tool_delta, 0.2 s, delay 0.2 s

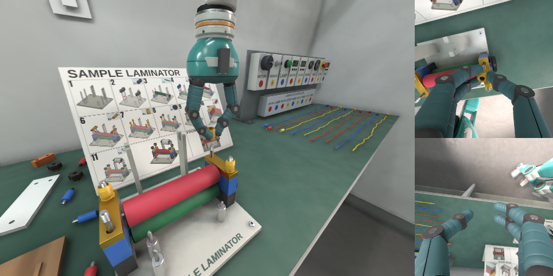R 382 -9 188, 0 100 0, -70 0 -71, 34, tips 0 -26 145, 12 25 147, -12 25 147. L 10 106 259, -1 100 -1, 94 1 34, 5, tips 0 12 145, 12 -10 146, -12 -11 147. Base. Head 0 26. Camera 266, 0 44 90, 100 0 0

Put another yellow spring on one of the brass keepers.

R500500500t500500500i500500500m500500500 L500501508500501500495t500488495i500508497m500511496 E500500
